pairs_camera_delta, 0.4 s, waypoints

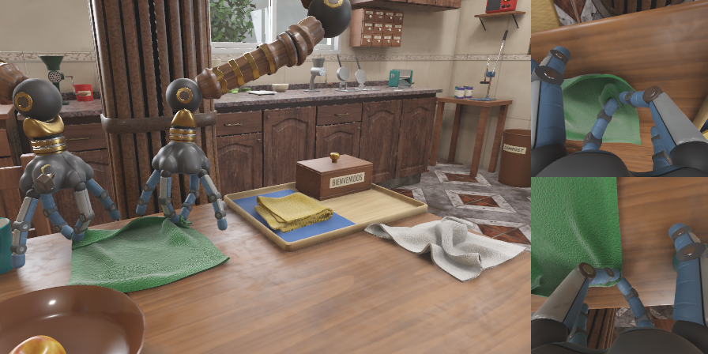R -412 123 783, 9 96 27, -90 -3 43, 3, tips 0 -13 175, 116 0 177, -2 9 173, -116 0 177. L -206 94 880, -7 99 14, 38 -10 92, 4, tips 0 12 175, 116 0 177, 5 -11 175, -116 0 177. Base. Camera 389, 0 -95 -30

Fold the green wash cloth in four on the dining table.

R: position x=+1 y=+5 z=+2 rotation rx=-0.4 ry=-0.4 rz=-0.3 grip=-3 thumb thumb_x=+0 thumb_y=+5 thumb_z=-2 index index_x=+0 index_y=+0 index_z=+0 middle middle_x=+2 middle_y=-7 middle_z=-4 ring ring_x=+0 ring_y=+0 ring_z=+0 | L: position x=-2 y=+4 z=+2 rotation rx=+0.7 ry=+8.4 rz=+2.2 grip=-4 thumb thumb_x=+0 thumb_y=-4 thumb_z=-2 index index_x=+0 index_y=+1 index_z=+0 middle middle_x=-5 middle_y=+8 middle_z=-5 ring ring_x=-1 ring_y=+0 ring_z=+0 | base forward=+0 left=+0 turn_left=+0.0
